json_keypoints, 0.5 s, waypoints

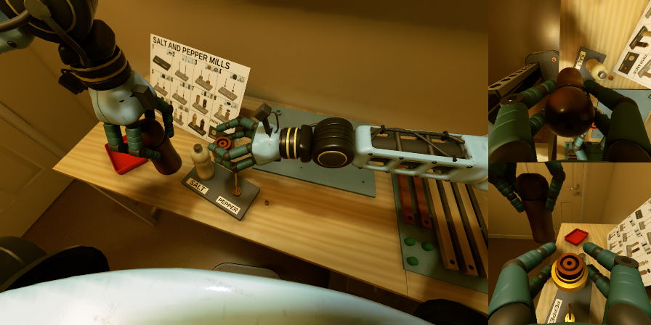R 376 88 272, 12 94 -31, 99 -13 0, 36, tips 19 -26 131, 19 26 131, -19 31 132, -19 -31 132. L 327 205 322, 1 -3 -100, 99 -13 1, 35, tips 19 26 131, 19 -26 131, -19 -26 131, -19 27 131. Base. Camera 122 5 608, 53 7 -84, 13 -99 0
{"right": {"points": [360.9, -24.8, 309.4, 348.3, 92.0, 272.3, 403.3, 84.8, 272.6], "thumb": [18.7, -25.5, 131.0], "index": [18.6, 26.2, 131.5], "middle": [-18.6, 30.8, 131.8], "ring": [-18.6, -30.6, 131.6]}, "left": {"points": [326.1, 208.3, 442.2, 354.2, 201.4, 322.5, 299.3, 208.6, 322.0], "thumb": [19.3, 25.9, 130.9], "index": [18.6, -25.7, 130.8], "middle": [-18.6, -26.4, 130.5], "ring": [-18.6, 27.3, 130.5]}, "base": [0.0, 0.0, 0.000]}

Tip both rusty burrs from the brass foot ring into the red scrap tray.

{"right": {"points": [361.1, -22.4, 310.0, 348.5, 94.2, 272.5, 403.4, 87.1, 272.8], "thumb": [18.7, -25.3, 130.3], "index": [18.6, 25.9, 131.4], "middle": [-18.6, -12.2, 113.8], "ring": [-18.6, 12.3, 113.6]}, "left": {"points": [326.4, 211.1, 442.0, 346.9, 204.8, 322.2, 307.0, 210.0, 321.8], "thumb": [18.1, 16.9, 128.8], "index": [18.6, -10.5, 126.8], "middle": [-17.6, -7.4, 124.5], "ring": [-18.6, 6.4, 123.6]}, "base": [11.5, 98.4, 0.000]}
